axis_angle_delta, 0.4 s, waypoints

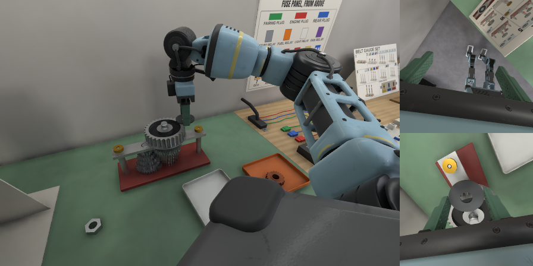R 491 -450 196, 0 -1 -100, -73 68 -1, 59. L 425 260 398, 0 0 -100, 0 -100 0, 110. Base. Head -54 36. Camera 154 -71 493, 48 -65 -58, -81 -59 0

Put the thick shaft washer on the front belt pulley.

right position: 4.3 4.9 0.4; rotation: 0.00 0.01 1.00 12.5; gripper: 4.9
left position: 0.0 0.0 0.0
base: 0.0 0.0 0.0
head: 0.1 0.0
